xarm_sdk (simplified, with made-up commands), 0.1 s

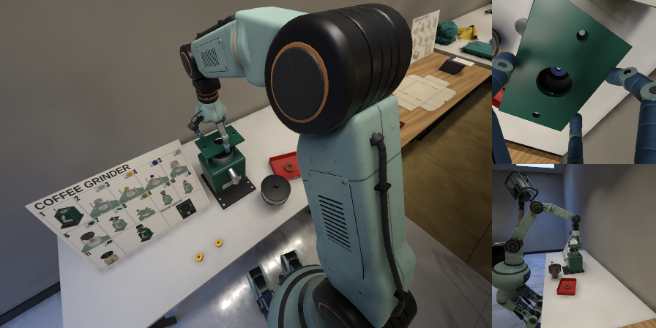R 505 111 1006, 1 -1 -100, 97 23 0, 97, tips 0 -77 145, 38 26 147, -39 26 146. Base. Head -22 53. Camera 44 182 1452, 55 -22 -80, -37 -93 0
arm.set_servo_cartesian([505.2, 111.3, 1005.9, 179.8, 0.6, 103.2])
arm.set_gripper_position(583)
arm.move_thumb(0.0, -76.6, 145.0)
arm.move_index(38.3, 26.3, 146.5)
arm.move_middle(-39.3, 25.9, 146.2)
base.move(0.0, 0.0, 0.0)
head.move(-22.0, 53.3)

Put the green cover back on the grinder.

arm.set_servo_cartesian([505.0, 111.2, 1006.8, 180.2, 0.3, 103.7])
arm.set_gripper_position(491)
arm.move_thumb(0.0, -56.1, 148.3)
arm.move_index(33.3, 10.3, 144.5)
arm.move_middle(-36.6, 13.2, 144.8)
base.move(-0.1, -0.1, 0.0)
